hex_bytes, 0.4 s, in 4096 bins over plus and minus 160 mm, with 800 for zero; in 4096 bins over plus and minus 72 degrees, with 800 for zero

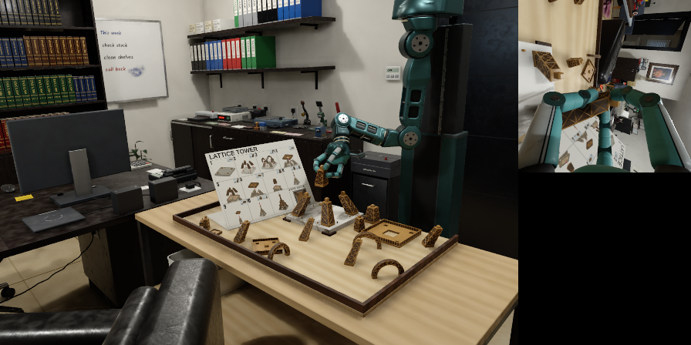R 218 376 1371, -57 37 -74, -57 -82 3, 24, tips 0 -20 149, 16 9 150, -20 11 151. Base. Camera 594, -1 26 96, 100 4 0

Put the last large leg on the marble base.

4975FC5467907D3816EF8800800800800800800800800800800800800
